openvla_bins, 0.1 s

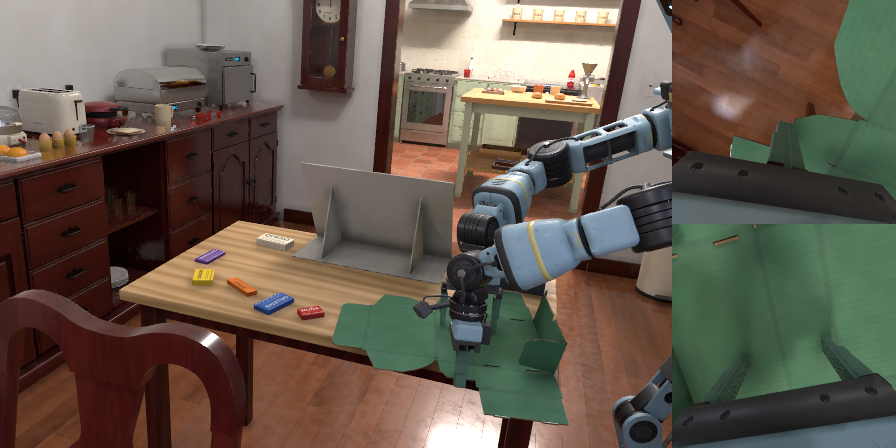R 293 218 1304, -8 99 11, -99 -9 11, 99. L 230 290 1088, -7 99 13, 12 -12 98, 0. Base. Camera 619, 5 -95 -32

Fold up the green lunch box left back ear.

128 128 128 128 128 128 230 129 120 128 128 128 128 0 128 128 128
